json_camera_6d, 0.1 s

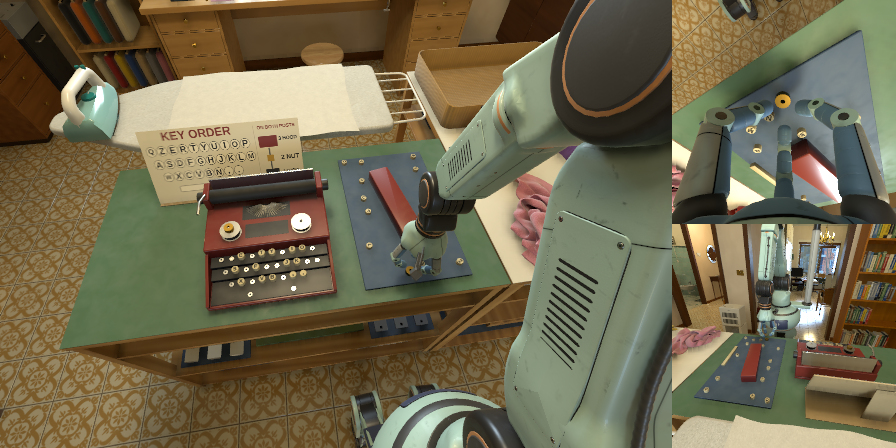R 182 89 709, 0 56 83, -63 -64 43, 30, tips 0 -23 146, 20 12 147, -19 12 146. Base. Head -8 56. Camera 1515, 0 -56 -83
{"arm": {"position": [0.182, 0.089, 0.709], "rotation": [-0.777, 0.520, -0.355, -0.629, -0.645, 0.434], "gripper": 0.030, "thumb": [0.000, -0.023, 0.146], "index": [0.020, 0.012, 0.147], "middle": [-0.019, 0.012, 0.146]}, "base": [0.000, 0.000, 0.000], "head": [-0.138, 0.980]}

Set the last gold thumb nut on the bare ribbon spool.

{"arm": {"position": [0.182, 0.092, 0.714], "rotation": [-0.771, 0.530, -0.354, -0.637, -0.637, 0.434], "gripper": 0.030, "thumb": [0.000, -0.022, 0.146], "index": [0.020, 0.011, 0.147], "middle": [-0.019, 0.012, 0.146]}, "base": [0.000, 0.000, 0.000], "head": [-0.138, 0.978]}
